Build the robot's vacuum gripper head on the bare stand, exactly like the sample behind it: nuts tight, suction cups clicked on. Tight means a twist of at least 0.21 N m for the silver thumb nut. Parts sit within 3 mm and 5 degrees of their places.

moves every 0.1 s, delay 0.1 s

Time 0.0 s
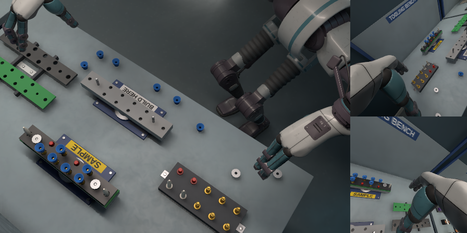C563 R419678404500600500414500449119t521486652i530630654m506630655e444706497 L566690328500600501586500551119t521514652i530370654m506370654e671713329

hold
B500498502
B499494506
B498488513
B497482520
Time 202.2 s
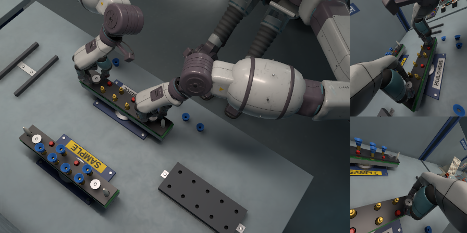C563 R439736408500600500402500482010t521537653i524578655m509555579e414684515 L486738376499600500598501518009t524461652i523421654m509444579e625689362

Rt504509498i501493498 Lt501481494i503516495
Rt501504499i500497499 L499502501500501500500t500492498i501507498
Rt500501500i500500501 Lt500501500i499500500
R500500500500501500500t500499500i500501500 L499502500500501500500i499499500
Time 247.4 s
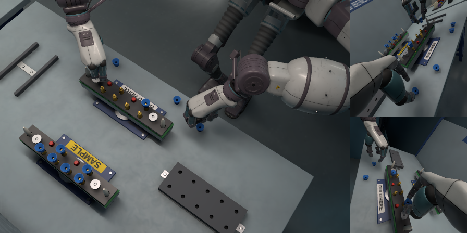C563 R447723402499600501528501404006t522540653i524577654m509556578e410685534 L523745377500600500594500533022t521471653i522412655m509446593e663697372

R516509479499495499500e503504476
R510509487499497500500e502503486
R505505494
Rt502508498
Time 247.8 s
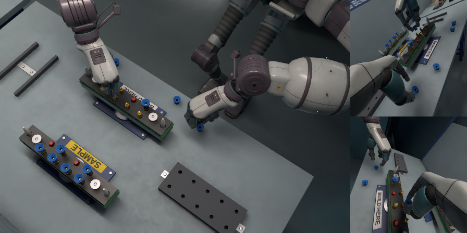C563 R454726392500600500536500407007t522540653i524577654m509556578e412686523 L524746377500600500594500534022t521471653i522412655m509446593e663697372

hold
hold
hold
R500501500498499500500 L499506500
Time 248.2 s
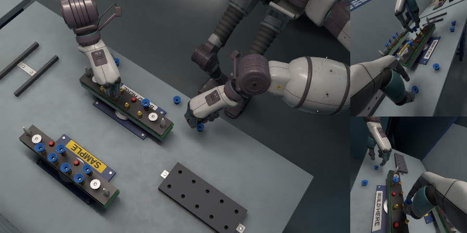C563 R455727392500600500536500407007t522539653i524578654m509556578e412687523 L524745377500600500594500534022t521471653i522412655m509446593e663697372

R500502501497499500500 L498512500
R500503502496500499500 L498521500
R499503501496500499500 L499525499
R499506498 L500523499e501504500
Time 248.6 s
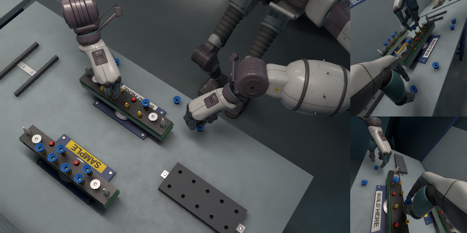C563 R455727392500600496537497407007t522539653i524578655m509556578e411688525 L523750377500600500594500534022t521471653i522412655m509446593e663699372

R499509495 L500516500t500498500i500504500
R500509497 L500507500500501500500t500495500i501508500
R500507500 L500503500t500491500i501510500
R500504501 Lt500489500
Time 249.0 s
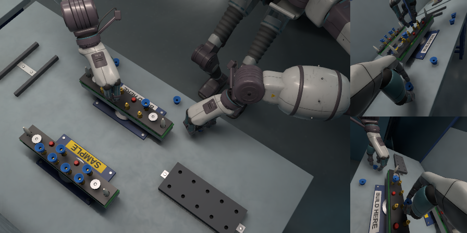C563 R454730391501600495537495407007t523539653i524578655m509556578e411690525 L523757377500600500594500533019t521470653i523415655m509446593e663700372

Lt500500499i500503499
Lt501498499i501506498m500500499
Lt501495498i502510497m500501496
Lt501491498i502510498
